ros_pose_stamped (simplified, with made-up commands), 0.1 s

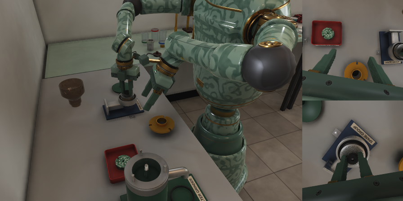R 478 -52 93, 0 -1 -100, -82 57 -1, 24. L 451 166 182, 48 -10 -87, -20 -98 0, 74. Base. Camera 614 769 604, -24 -79 -56, -96 29 -1
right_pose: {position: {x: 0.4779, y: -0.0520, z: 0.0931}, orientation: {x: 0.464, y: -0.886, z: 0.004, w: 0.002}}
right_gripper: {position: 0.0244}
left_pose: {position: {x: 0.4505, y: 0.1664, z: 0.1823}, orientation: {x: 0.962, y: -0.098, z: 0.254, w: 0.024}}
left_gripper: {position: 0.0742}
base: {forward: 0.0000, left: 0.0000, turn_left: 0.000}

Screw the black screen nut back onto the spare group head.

right_pose: {position: {x: 0.4794, y: -0.0516, z: 0.0927}, orientation: {x: 0.240, y: -0.971, z: 0.003, w: -0.001}}
right_gripper: {position: 0.0184}
left_pose: {position: {x: 0.4511, y: 0.1666, z: 0.1819}, orientation: {x: 0.962, y: -0.097, z: 0.254, w: 0.024}}
